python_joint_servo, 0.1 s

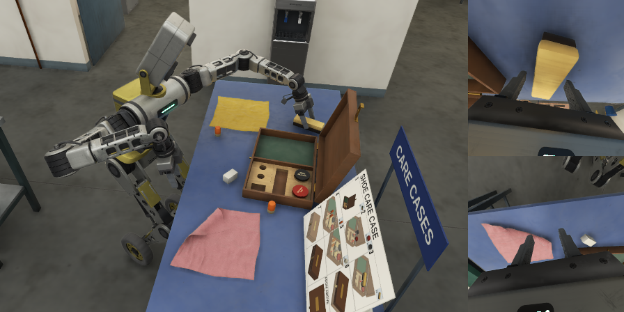R joints 135 66 -109 121 113 -90 20, 363 -246 162, 16 11 -98, -56 83 0, 50. L joints 107 74 -111 80 90 -59 11, 534 505 35, 46 4 -89, -8 100 0, 76. Torso joints 280. Base. Camera 992 -864 1037, -40 63 -66, 83 56 3
right.servo_j([2.353, 1.160, -1.896, 2.114, 1.972, -1.572, 0.345])
right.gripper.move(0.050)
left.servo_j([1.870, 1.286, -1.939, 1.392, 1.579, -1.031, 0.193])
left.gripper.move(0.076)
torso.move(0.280)
base.move(0.000, 0.000, 0.000)

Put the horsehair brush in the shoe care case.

left.servo_j([1.868, 1.286, -1.938, 1.389, 1.585, -1.030, 0.179])
left.gripper.move(0.036)
